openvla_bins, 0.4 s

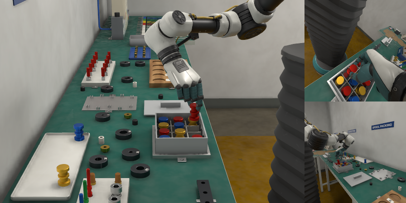R 121 7 1238, 20 89 41, 45 28 -85, 14, tips 15 26 124, 15 67 125, 6 45 63, -10 43 56, -22 42 51. Base. Camera 551, 0 -94 -35

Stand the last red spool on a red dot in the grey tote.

128 160 140 129 128 127 0 128 128 128 128 128 128 128 128 128 128 128 128 128 128 128 128 128 128
